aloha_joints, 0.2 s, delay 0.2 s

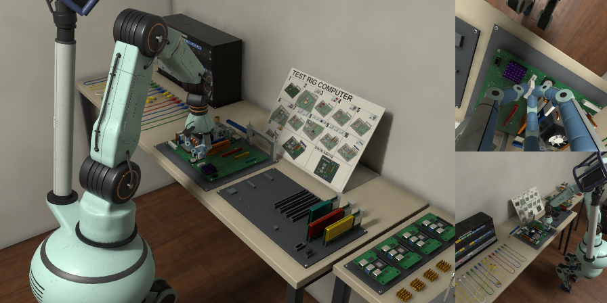R joints -24 6 121 -9 44 -60, 336 145 66, 0 -3 -100, 0 100 -3, 3, tips 0 -13 146, 6 6 144, -5 6 144. Torso joints 156. Base. Camera -385 -991 891, 50 69 -52, 81 -59 0
[-0.418, 0.099, 2.115, -0.151, 0.761, -1.048, 0.02, 0.000, -0.013, 0.146, 0.006, 0.006, 0.144, -0.005, 0.006, 0.144, 0.156, 0.000, 0.000, 0.000]

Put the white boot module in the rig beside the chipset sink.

[-0.426, 0.126, 2.119, -0.150, 0.728, -1.037, 0.06, 0.000, 0.007, 0.134, -0.012, -0.007, 0.129, 0.013, -0.007, 0.128, 0.156, 0.000, 0.000, 0.000]
